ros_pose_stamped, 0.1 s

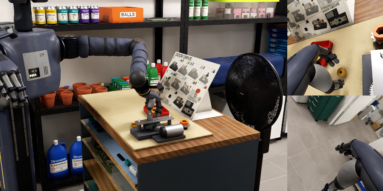R 454 -353 306, 0 0 -100, 100 0 0, 96, tips 15 -12 123, 21 106 124, 4 106 125, -13 107 122, -28 104 102. L 484 338 52, 1 0 -100, 1 -100 0, 38, tips 15 -21 124, 24 -74 125, 6 -74 126, -10 -40 66, -22 -39 60. Base. Camera 1283 -883 590, -55 78 -29, 82 58 0
right_pose: {position: {x: 0.4542, y: -0.3532, z: 0.3060}, orientation: {x: 0.707, y: 0.707, z: 0.000, w: 0.000}}
right_gripper: {position: 0.0960}
right_thumb: {thumb_x: 0.0149, thumb_y: -0.0120, thumb_z: 0.1231}
right_index: {index_x: 0.0211, index_y: 0.1056, index_z: 0.1242}
right_middle: {middle_x: 0.0039, middle_y: 0.1063, middle_z: 0.1253}
right_ring: {ring_x: -0.0125, ring_y: 0.1067, ring_z: 0.1216}
right_little: {little_x: -0.0282, little_y: 0.1044, little_z: 0.1022}
left_pose: {position: {x: 0.4840, y: 0.3375, z: 0.0519}, orientation: {x: 1.000, y: 0.007, z: 0.004, w: 0.000}}
left_gripper: {position: 0.0381}
left_thumb: {thumb_x: 0.0153, thumb_y: -0.0205, thumb_z: 0.1244}
left_index: {index_x: 0.0236, index_y: -0.0736, index_z: 0.1251}
left_middle: {middle_x: 0.0063, middle_y: -0.0738, middle_z: 0.1256}
left_ring: {ring_x: -0.0098, ring_y: -0.0399, ring_z: 0.0663}
left_little: {little_x: -0.0215, little_y: -0.0390, little_z: 0.0597}
base: {forward: 0.0000, left: 0.0000, turn_left: 0.000}

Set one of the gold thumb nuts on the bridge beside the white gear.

right_pose: {position: {x: 0.4542, y: -0.3533, z: 0.3059}, orientation: {x: 0.707, y: 0.707, z: 0.000, w: 0.000}}
left_pose: {position: {x: 0.4839, y: 0.3381, z: 0.0503}, orientation: {x: 1.000, y: 0.005, z: 0.003, w: 0.001}}
left_gripper: {position: 0.0380}
left_thumb: {thumb_x: 0.0154, thumb_y: -0.0203, thumb_z: 0.1244}
left_index: {index_x: 0.0238, index_y: -0.0733, index_z: 0.1246}
left_middle: {middle_x: 0.0056, middle_y: -0.0734, middle_z: 0.1251}
left_ring: {ring_x: -0.0098, ring_y: -0.0400, ring_z: 0.0666}
left_little: {little_x: -0.0205, little_y: -0.0391, little_z: 0.0597}
base: {forward: 0.0001, left: -0.0001, turn_left: 0.000}
